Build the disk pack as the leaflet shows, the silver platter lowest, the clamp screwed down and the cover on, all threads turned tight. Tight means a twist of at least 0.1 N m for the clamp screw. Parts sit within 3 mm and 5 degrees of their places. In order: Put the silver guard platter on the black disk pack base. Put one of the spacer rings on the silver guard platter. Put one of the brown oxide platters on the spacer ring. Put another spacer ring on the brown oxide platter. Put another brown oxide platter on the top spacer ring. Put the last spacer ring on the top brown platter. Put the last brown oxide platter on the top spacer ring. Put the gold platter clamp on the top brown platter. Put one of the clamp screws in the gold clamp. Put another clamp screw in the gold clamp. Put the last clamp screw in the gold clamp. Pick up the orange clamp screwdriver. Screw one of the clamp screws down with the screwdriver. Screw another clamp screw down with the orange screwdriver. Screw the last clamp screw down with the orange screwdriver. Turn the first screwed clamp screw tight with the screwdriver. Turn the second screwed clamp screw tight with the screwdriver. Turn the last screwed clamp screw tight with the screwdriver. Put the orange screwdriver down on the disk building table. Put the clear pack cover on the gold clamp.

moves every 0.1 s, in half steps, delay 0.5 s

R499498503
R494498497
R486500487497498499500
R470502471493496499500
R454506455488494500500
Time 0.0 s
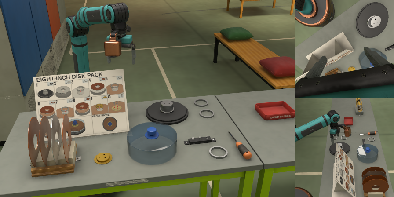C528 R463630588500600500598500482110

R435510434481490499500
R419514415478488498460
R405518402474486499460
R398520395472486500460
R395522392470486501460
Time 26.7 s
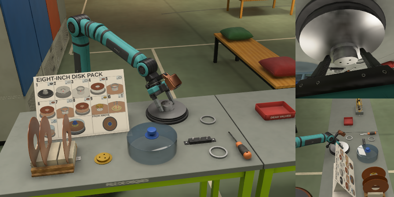C528 R518694591543583463565500576085

R469410486504508502500
R445398472507514505500
R421392458508522507500
R404394449512524509500
R394398443512528509500
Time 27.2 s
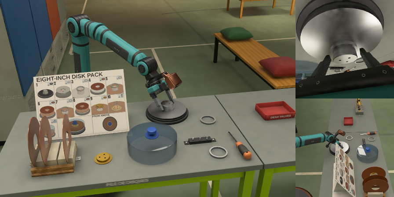C528 R518691591543583463565500576085

R389404439512528509500
R385410436510530510460
R383416433510528510460
R380424428508528509460
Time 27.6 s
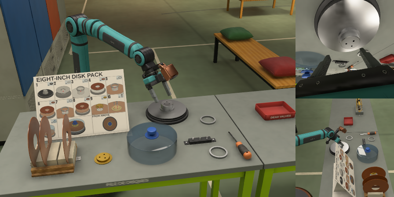C528 R509675586538585464571499570085

R377432423507528508468
R376442419503528505500
R374452416500526504500
R373462414498526504500
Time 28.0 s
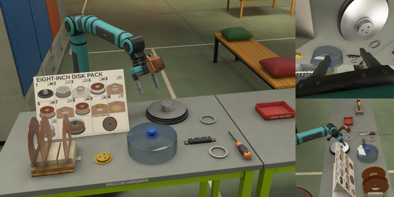C528 R491660576528589465581498558069

R371472410495524503500
R369480411491522500500
R366486411488522500500
R365492413487520498500
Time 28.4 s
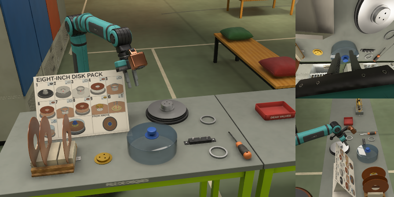C528 R472649563520592465589498545026

R365498413485520497500
R367504412485520497500
R368510414482520497500
R379514417483518498500
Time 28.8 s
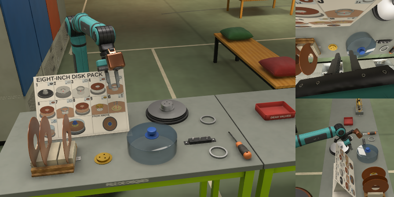C528 R451645549514591461594500533026

R395520424485514497500
R418522436488512500500
R440522451491508500500
R464514470
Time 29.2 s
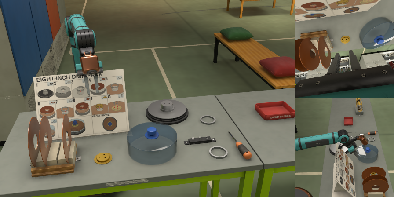C528 R427645533511587452598500521026

R480506486496502500500
R493502495
hold
hold
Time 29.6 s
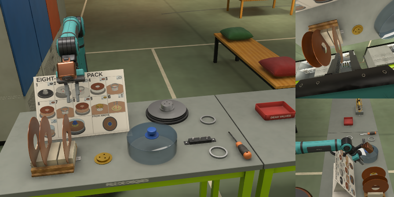C528 R413648523509584446599499515026

R495508496
R493518488
R492532477
R493540472
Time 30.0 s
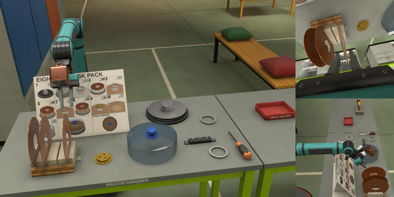C528 R410650520508582444599500513026

R496540472
R499532478
R502518487
R501508495
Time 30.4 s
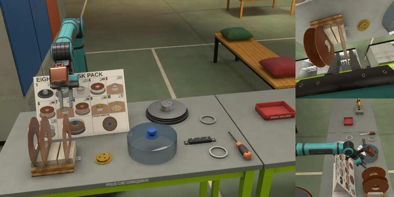C528 R409652518507582444599500513026

hold
hold
R499498503500500500474
hold
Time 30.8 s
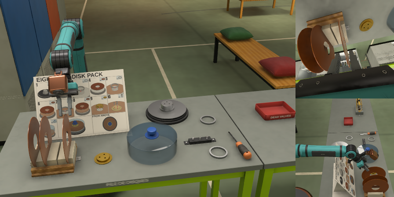C528 R409658514507582444599500513026

hold
hold
R498492501
R498482501
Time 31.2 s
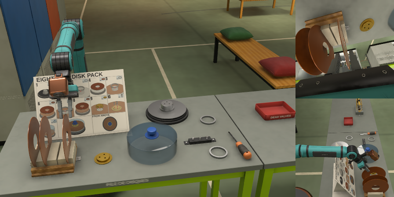C528 R409659513507582444599500513016

R498464501
R498442504
R499420505
R498400504
R499394503
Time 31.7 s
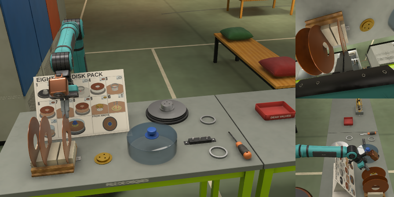C528 R409659513507582444599500513001

R499400503
R499418503
R499438503497500499500
R499458503
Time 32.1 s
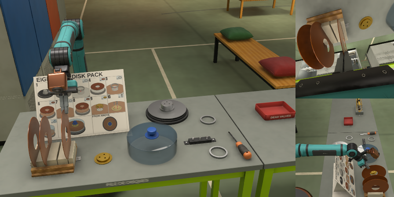C528 R409650513507583444599500513001

hold
hold
hold
hold
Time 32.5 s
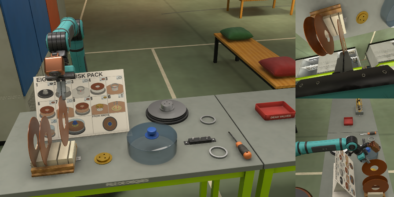C528 R409635514507583444599500513001

R502492508499496505500
R510486513498488513500
R520478523497478523500
R532474532497468532500
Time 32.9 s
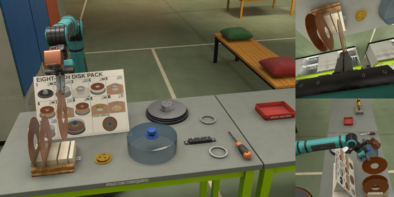C528 R409632513508582444599500513001

R543474542498458540500
R551476549497452548500
R553482553497448552500
R554486554497448552500
R555490556497448552500
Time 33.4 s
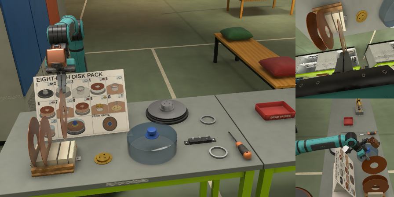C528 R411630515505582444598508520001

R556492558497448552500
R559494559497448552500
R560496560497448552500
R561498562499448551500
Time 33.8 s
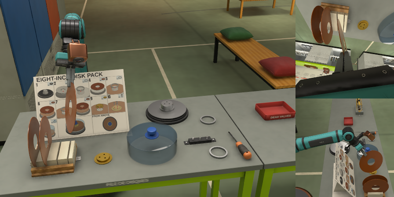C528 R420627523498582443583533545001

R559500563499448551500
R561504562499450551500
R561506562497450552500
R562508564497450552500
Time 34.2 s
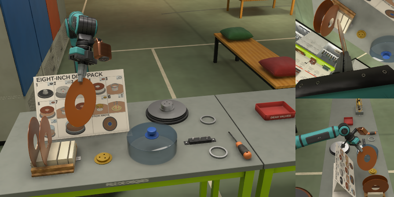C528 R429626531491580441554554565001

R562508564498450554500
R560510565498450554500
R562512564498450554500
R562516564497450555500
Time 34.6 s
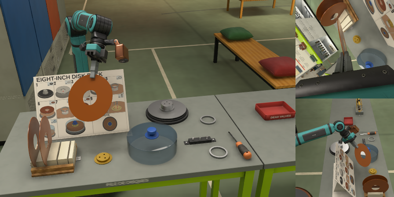C528 R439627541485576437515565575001

R562516564497452555500
R560520565498452557500
R562522564498454557500
R561526562496454558500
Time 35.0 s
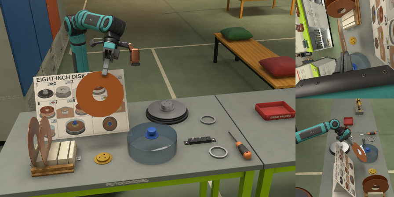C528 R450629551481570431474564572001

R561528562496456558500
R560532560494456559500
R560534560494458559500
R561538559493458560500
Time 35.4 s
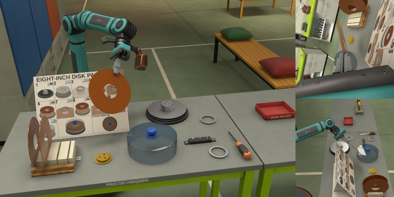C528 R460632561480563425437550559001

R560540560493460560500
R560544558492460562500
R558546557492462562500
R558548557490462563500
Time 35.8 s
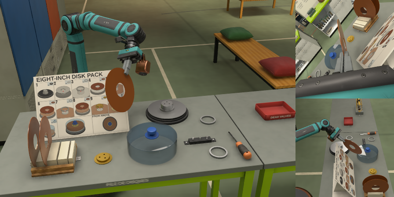C528 R470637570480555419411525539001

R558548557490464563500
R556550558488466564500
R556550558488466564500
R555552556488468564500
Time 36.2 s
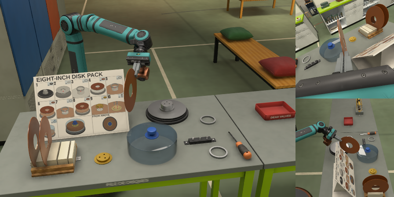C528 R480644579482545412402493517001

R555552556487468565500
R554556554487470565500
R551556554485470566500
R550556552485470566500
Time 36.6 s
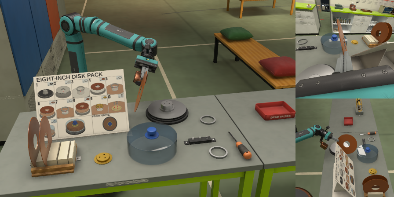C528 R490653588486534407409459498001

R549558553484472564500
R548562551482472565500
R545564550482474565500
R542562545484474560500
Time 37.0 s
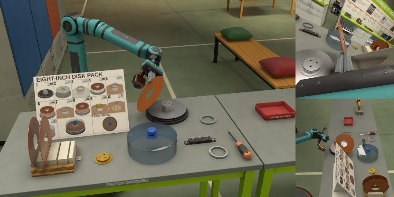C528 R500663598494522403435425487001

R534560540485478555500
R527548531489482541500
R517534522491488528500
R510518513496494516500
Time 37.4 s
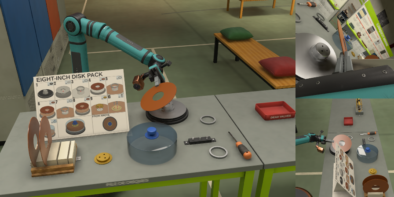C528 R507672605502514401465407486001

hold
hold
R499496503497500499500
hold
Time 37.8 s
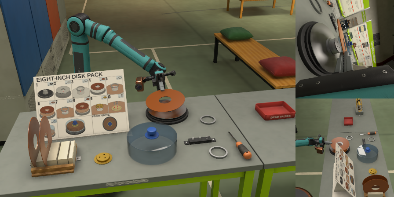C528 R513682611511509401496401491001

hold
hold
R497502502
R498506501
